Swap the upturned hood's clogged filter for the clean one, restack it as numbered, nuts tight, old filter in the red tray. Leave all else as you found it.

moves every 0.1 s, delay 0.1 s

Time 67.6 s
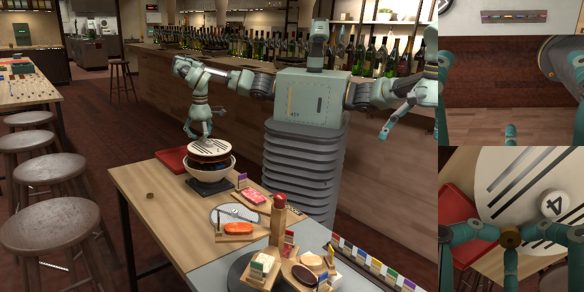C522 R483615548500600500429500430028t500476632i519511632m482510632e460553615 L621570426500600500411500546142t500582647i571459647m429459647e670533472

R500499502500576500500
R501499502500577500500t500500501e499503498
R501499502500576500500i501501501
R502499502500576500500
R502499502500576500500
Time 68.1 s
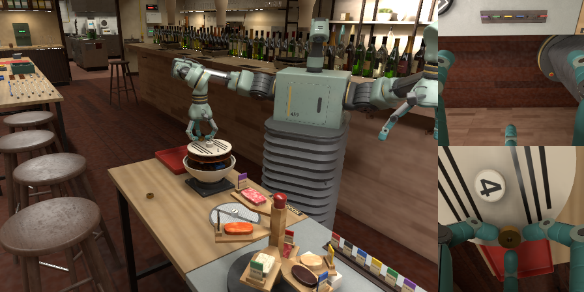C522 R483615549500600500406500534033t500475632i521512632m479512632e460556615 L621570426500600500411500546142t500582647i571459647m429459647e670533472

R502499501500576500500m500500501
R502499501500576500500e500502495
R502499501500576500500
R502498501500577500500
R501498500500577500500
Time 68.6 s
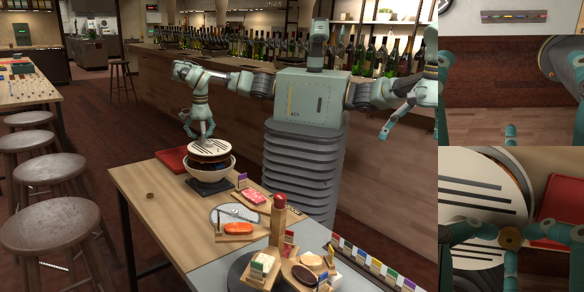C522 R483615549500600500489500599034t500475633i521512633m479512633e459558615 L621570426500600500411500546142t500582647i571459647m429459647e670533472

R501499500500576500500
R501499500500576500500e499502496
R502499500500576500500
R502499500500576500500
R501500500500576500500t500505500i496498500m504498500
